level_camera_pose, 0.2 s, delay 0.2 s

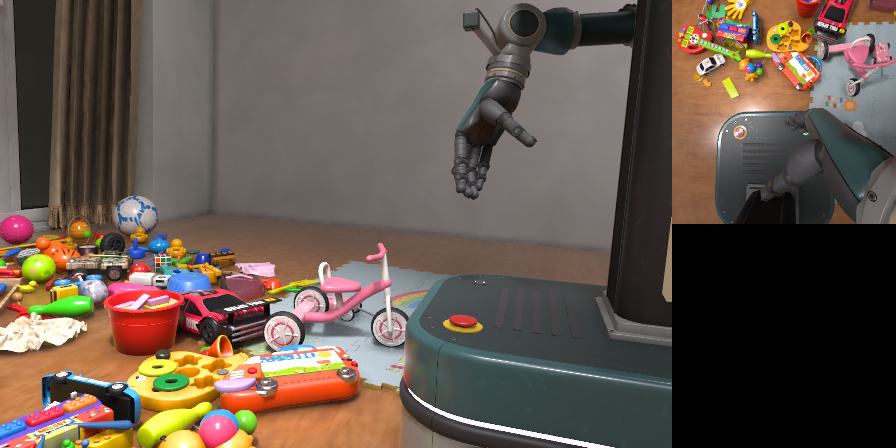R 227 17 788, 15 71 -68, -60 62 51, 96, tips 15 -12 123, 21 106 124, 4 106 125, -13 107 122, -28 104 102. Camera 452, 1 14 99, 100 -4 0
R557504447515571432440562551096t500500500i500500500m500500500r500500500l500500500

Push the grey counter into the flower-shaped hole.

R534503458505584446429540557096
